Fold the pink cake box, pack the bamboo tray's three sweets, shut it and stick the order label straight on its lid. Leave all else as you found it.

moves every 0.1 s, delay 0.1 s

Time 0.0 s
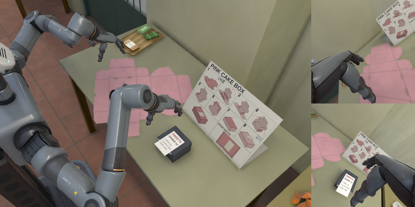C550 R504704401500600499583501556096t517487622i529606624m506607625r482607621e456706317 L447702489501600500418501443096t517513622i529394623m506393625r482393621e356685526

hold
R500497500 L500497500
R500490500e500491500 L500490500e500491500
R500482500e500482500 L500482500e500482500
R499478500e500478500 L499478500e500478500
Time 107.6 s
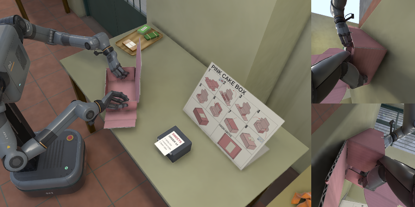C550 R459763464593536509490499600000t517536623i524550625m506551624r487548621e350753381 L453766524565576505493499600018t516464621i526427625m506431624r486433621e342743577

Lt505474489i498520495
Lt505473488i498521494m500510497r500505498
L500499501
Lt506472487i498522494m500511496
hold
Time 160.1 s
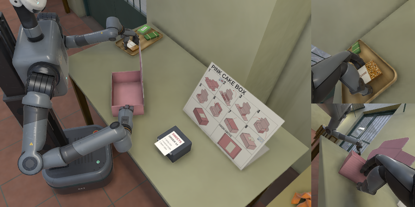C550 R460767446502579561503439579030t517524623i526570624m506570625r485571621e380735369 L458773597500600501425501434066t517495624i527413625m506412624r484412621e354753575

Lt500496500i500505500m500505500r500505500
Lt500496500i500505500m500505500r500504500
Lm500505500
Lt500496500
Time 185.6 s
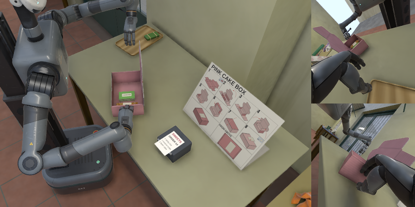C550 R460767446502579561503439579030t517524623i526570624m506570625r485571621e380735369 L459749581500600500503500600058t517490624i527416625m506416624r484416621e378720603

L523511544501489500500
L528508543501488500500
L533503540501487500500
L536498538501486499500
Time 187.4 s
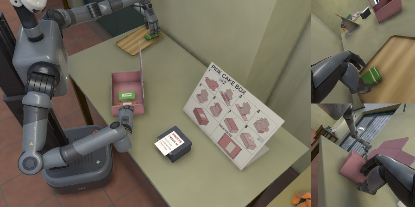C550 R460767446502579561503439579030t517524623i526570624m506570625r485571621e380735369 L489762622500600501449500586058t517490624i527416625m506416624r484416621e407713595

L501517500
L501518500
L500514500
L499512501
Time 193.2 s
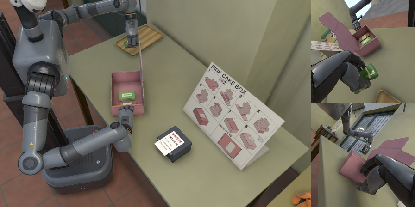C550 R460767446502579561503439579030t517524623i526570624m506570625r485571621e380735369 L461743561499600510478490597034t517480624i526429625m506429625r486433621e379721603

L481496454501504501500
L489495451501504501500i500502500m500501500r500502500
L494495450501503501500
L498494449501503500500t500497499
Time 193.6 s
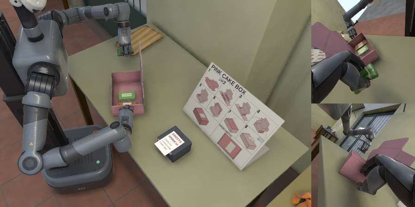C550 R460767446502579561503439579030t517524623i526570624m506570625r485571621e380735369 L453741541499599512483488598033t517479624i526429625m506429625r486434621e381722602

L501493449501503500500i500502500m500501500r500502500
L503494450501502500500
L505499451501502500500
L506509454501502500500
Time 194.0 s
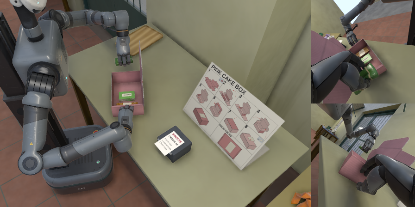C550 R460767446502579561503439579030t517524623i526570624m506570625r485571621e380735369 L454739519499599515487485598032t517478624i526430625m506430625r486435621e397723596

L505520461
L503531474500501500500
L502540487
L501543496
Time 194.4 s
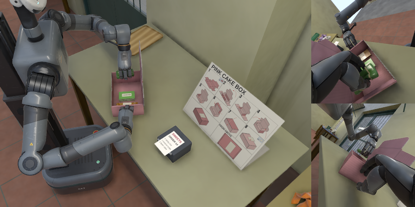C550 R460767446502579561503439579030t517524623i526570624m506570625r485571621e380735369 L456747504499599516489484598032t517478624i526430625m506430625r486435621e407727588

L500543500500500499500
L500538501
L500530500499500499500
L500518498494500499500
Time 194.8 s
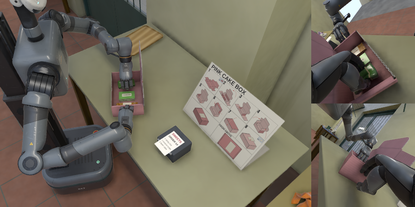C550 R460767446502579561503439579030t517524623i526570624m506570625r485571621e380735369 L456767503499599516489484598032t517478624i526430625m506430625r486435621e402733587

L500508496490500499500
L500507496490500499500
L501508496492500500500
L500507498
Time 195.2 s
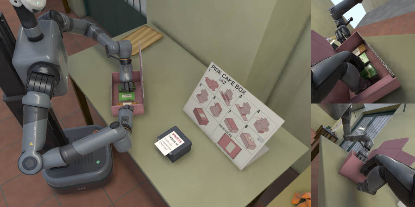C550 R460767446502579561503439579029t517524623i526570624m506570625r485571621e380735369 L457771501502600502489498599030t517478624i526430625m506433624r486435621e396736587

Lm500498501
L500505500501500501500
hold
L501500500500500500500
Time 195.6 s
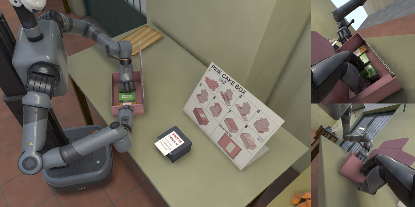C550 R460767446502579561503439579029t517524623i526570624m506570625r485571621e380735369 L457771501502600499489501599030t517478624i526430625m506434623r486435621e395737587

hold
Lt499497500
hold
hold
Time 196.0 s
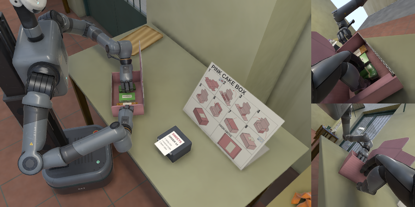C550 R460767446502579561503439579029t517524623i526570624m506570625r485571621e380735369 L457771501502600499489502599030t517478624i526430625m506432624r486435621e394737588

L500500500500500500500i500502499m500499500r500502500
Lt500496499
hold
Li500501500
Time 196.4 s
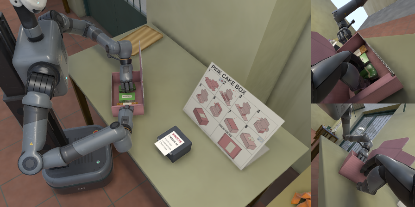C550 R460767446502579561503439579029t517524623i526570624m506570625r485571621e380735369 L457771501503600498489502599029t517478624i526431624m506432624r486436622e394737588

Lt500497500
L499503500501500501500t500501500i500497500m500496500r500496500
L499505500502500502500t500508501i501491501m500489501r499489500
Lt500512500i501487500m500485501r499484499
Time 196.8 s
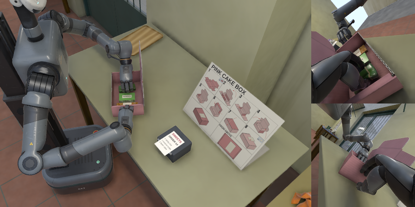C550 R460767446502579561503439579029t517524623i526570624m506570625r485571621e380735369 L457771501502600499489502599030t517478624i526430625m506432624r486435622e394737588

L499504500t500511500i501489500m500486501
L499504500m500489500r499491499
Lm500492501
hold
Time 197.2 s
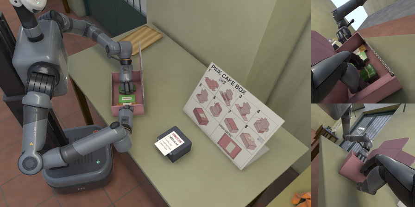C550 R460767446502579561503439579029t517524623i526570624m506570625r485571621e380735369 L457772501501600499489501599057t517490624i527417625m506416624r484418621e395737587

hold
Lm500498500
hold
L500502500m500499500
Lm500499500
L500501500t500499500m500501500
hold
hold
Lm500502500
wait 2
R501493492 L500489500
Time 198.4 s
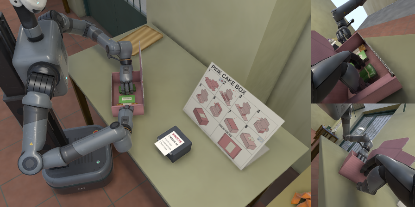C550 R460767446502579561503439579029t517524623i526570624m506570625r485571621e380735369 L457772501501600500489501599058t517490624i527416625m506415624r484416621e395737587

R501483485 L500476500
R500473484 L500466500
R500468487 L499461500
R501479492 L500458500
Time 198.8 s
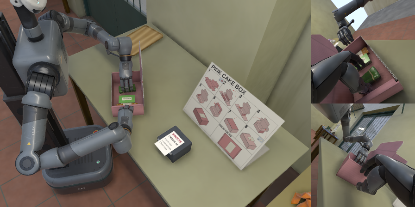C550 R461760441502579561503439579030t517524623i526570624m506570625r485571621e378733367 L457763500501600500489500599058t517490624i527416625m506416624r484416621e398734588

R501493498 L500460500
L500476500
L500492500
hold
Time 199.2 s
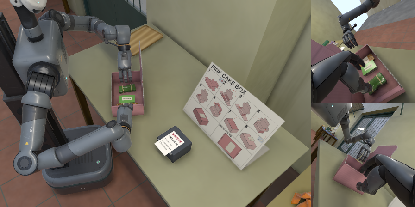C550 R461754439502579561503439579030t517524623i526570624m506570625r485571621e378732366 L456747500501600500489500599058t517490624i527416625m506416624r484416621e403729589

hold
hold
hold
B496500499
B486500496
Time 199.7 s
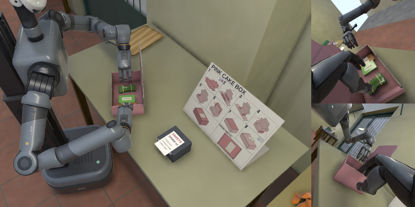C550 R461754439502579561503439579030t517524623i526570624m506570625r485571621e378732366 L457747500501600500489500599058t517490624i527416625m506416624r484416621e403729589

B471500491
B458501485
B448501481
B443501481
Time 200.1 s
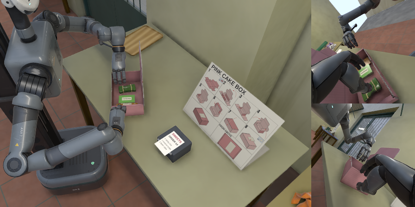C550 R449754435503579561505439579030t517524623i526570624m506570625r485571621e365732364 L446748496500600500491500600058t517490624i527416625m506416624r484416621e394729586

B443501483
B448501484
B457501487
B469500492
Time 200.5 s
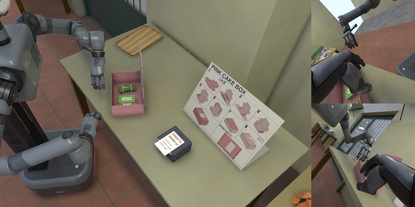C550 R422754426507579561509439578030t517524623i526570624m506570625r485571621e334732360 L422747487501600500497500600058t517490624i527416625m506416624r484416621e376729579

B484500496
hold
hold
hold
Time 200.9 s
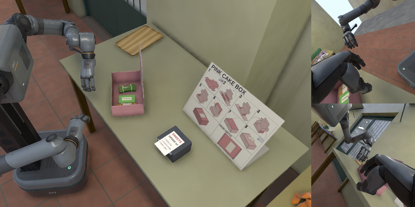C550 R412754423508579561511439578030t517524623i526570624m506570625r485571621e323732358 L414747484501600500499500600058t517490624i527416625m506416624r484416621e369729577

hold
hold
hold
hold
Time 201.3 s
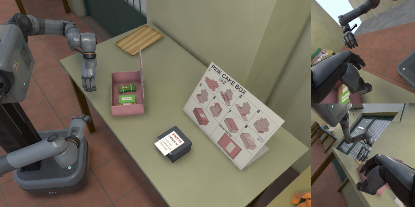C550 R413754423508579561511439578030t517524623i526570624m506570625r485571621e324732358 L414747484501600500499500600058t517490624i527416625m506416624r484416621e370729577

R513487510495499498500t500497500i500502500m500502500r500502500 L504487500499492500500t500498500i500503500m500503500r500503500
R525475520490499495500 L508474500498485500500t500492500i499509500m500509500r501509500
R533479526488499494500 L513472500498482500500t500489500i499512500m500512500r501512500
R537490529488499493500 L518474499498482499500t500489500i499512500m500512500r501512500
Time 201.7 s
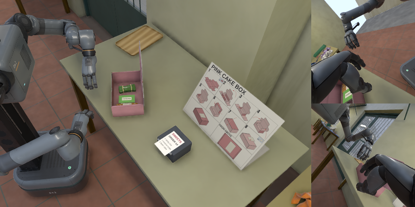C550 R417750426509582557509443581032t517523623i526571624m506571625r485571621e331729356 L415743484501600499490501600055t517489624i527418625m506418624r484418621e370728578

R540495530489499493500 L522476498498482499500t500490500i499506500m500505500r500505500
R539495531489499493500 L524478499498482499500t500497500i500505500m500505500r500504500
R538494531489499492500 L524478500498482499500t500496500
R538495531490499491500 L524478501498482499500t500494498i500505499
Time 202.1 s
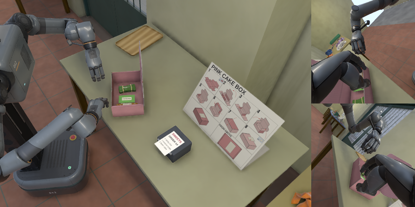C550 R433746438516590542502457590034t517521623i526572624m506572625r485572621e354725355 L424732484502600496463504593030t517476624i526431625m506430625r485430621e375725576

R535506530489499491500 L524476502498482499500t500498500i500501500
R530516526489499491500 L523475503498482499500
R517513515494499493500 L521474504498482498500
R505505505498500497500 L518472506499482498500i500499500
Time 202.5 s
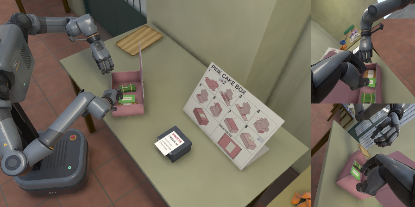C550 R451749452527593525495476597034t517521623i526572624m506572625r485572621e374723362 L436720485505600494437508577023t517473624i525434625m506433625r486432621e381720574

L516470507499483498500
R499500500 L516470508499482498500
L520473509499482498500
L524475508499482498500
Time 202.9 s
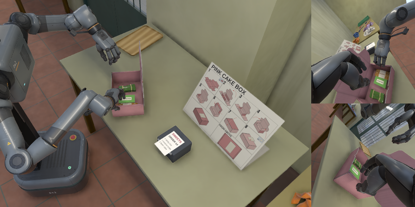C550 R452750453530593523494478597034t517521623i526572624m506572625r485572621e375724363 L444707488509599494418511557025t517474624i525433625m506433625r486432621e386714571

L528478506499482498500
L530480505500482498500
L532482504500482497500
L534484503500482497500
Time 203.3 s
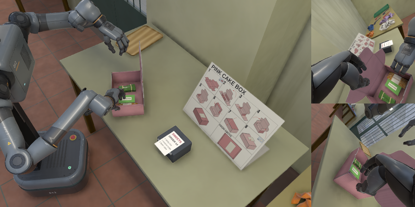C550 R452750453530593523494478597034t517521623i526572624m506572625r485572621e375724363 L456697491513599495406514532025t517474624i525433625m506433625r486432621e392706567

L536486502500483498500
L536490502500483497500
L534500501500482497500
L530509501500483497500
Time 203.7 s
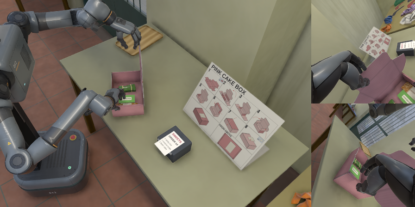C550 R452750453530593523494478597034t517521623i526572624m506572625r485572621e375724363 L472691492517599499402517506025t517474624i525433625m506433625r486432621e398698558

L518508501500490498500
hold
hold
L499500500
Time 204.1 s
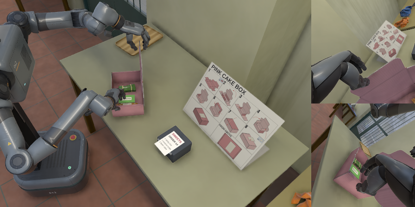C550 R452750453530593523494478597034t517521623i526572624m506572625r485572621e375724363 L480693493519598502402519489025t517474624i525433625m506433625r486432621e400697553

hold
hold
hold
hold
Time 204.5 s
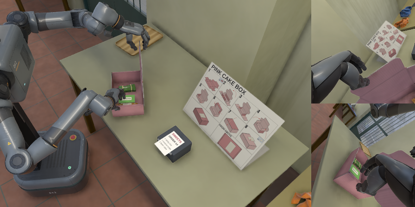C550 R452750453530593523494478597034t517521623i526572624m506572625r485572621e375724363 L480693493519598502402519490025t517474624i525433625m506433625r486432621e400697553

R500508501 L499510500
R500517502 L499521500
R500520503 L500525501500499499500
R501519503 L500523501
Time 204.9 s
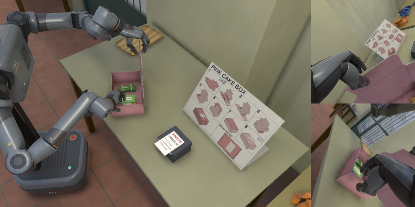C550 R452755454529593523494478597034t517521623i526572624m506572625r485572621e374725363 L480699493520598502402520490025t517474624i525433625m506433625r486432621e400700554

R500519503 L500514500
R499518503
R500511501
R500503500
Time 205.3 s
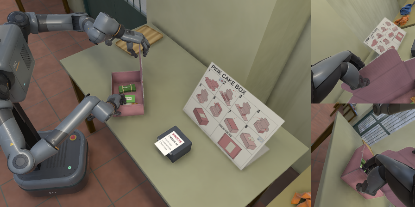C550 R452763455529593523494478597034t517521623i526572624m506572625r485572621e373729365 L480704493520598502403520489025t517474624i525433625m506433625r486432621e399703555

hold
hold
R500500500t500502501i500498501m500497500r500498500 Lt500496500i500503500m500503500r500502500
Rt500504501i500496501m500495500r500496500 L500500500500500499500t500493500i500505500m500505500r500504500
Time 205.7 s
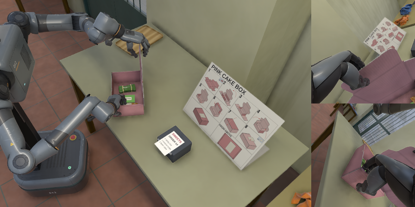C550 R452763455530593523494478597034t517521623i526572624m506572625r485572621e373729365 L480704493520598502403520489025t517474624i525433625m506433625r486432621e399703555

Rt500505500i500495500m500495500r500496500 L499500500500500498500i499505500m500505500r500504500
Rt500506500i499493500m500495500r500496500 L499500500500500498500t500494500i499506500m500505500r500504500
Rt500505500i499493500m500495500r500496500 L500500500500500498500t500494500i499506500m500505500r500504500
Rt500504500i499494500m500495500r500496500 L500500500t500494500i499506500m500505500r500504500
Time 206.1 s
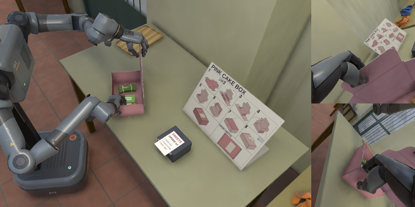C550 R452763455530593523494478597022t517527624i525565625m506566625r486567621e373729365 L480704493523597502403523489010t517466624i525440625m506439625r486437621e398704556

Rt500505500i499493500m500495500r500496500 L500500500500500498500t500494500i499506500m500505500r500504500
Rt500505500i499493500m500494500r500496500 Lt500494500i499506500m500505500r500504500
Rt500505500i499493500m500494500r500496500 Lt500499500i500502500m500505500r500505500
Rt500505499i500496499m500499499r500495500 Lt500493497i500505498m500502499r501508500
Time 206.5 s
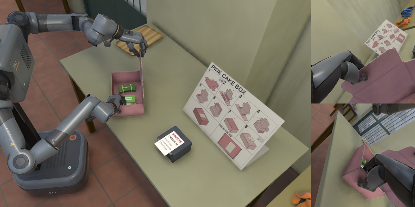C550 R452763455530593523494478597011t517532624i524558626m506560625r486563621e373729365 L480704493525597502404525489001t517462625i524445626m506444625r486442621e398704556

Rt500502499i500496498m500498499r500499500 L500501500501500500500t502482493i499510495m500503497r501508500
Rt501511497i499491497m500496498r500498499 Lt503473488i499514494m500505496r500503499
Rt502520493i499486495m500493497r500497499 L499500501500500499500t504472487i499514494m500506497r500505498
Rt503526489i499483493m500491496r500496499 L497500501500500492500r500506497
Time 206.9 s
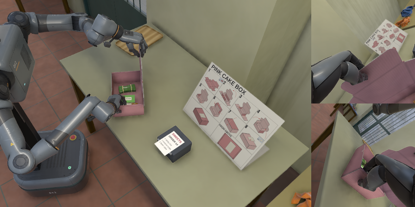C550 R452763455530593523494478597006t517535624i524555625m506558625r486561621e373729365 L480704492525597503404525490000t517460624i524446625m506445624r487445622e398704556

L494501500501500485500t504474488i499515493e491508515
Rt504525490 L492501499502500482500
L492502500502500482500
Rr500496498 L492502500501499482500
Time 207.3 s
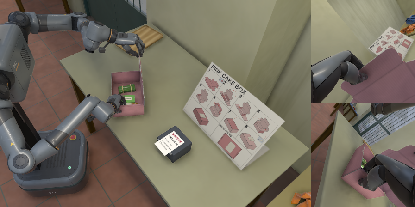C550 R452763455530593523494478597004t516535623i524555625m506558625r486561621e373729365 L478704492545589505411545491000t517460624i524446625m506445624r487445622e395707561

L491503499501499482500
L490504499502500482500
L490505499502500482500
L492506500502500481500
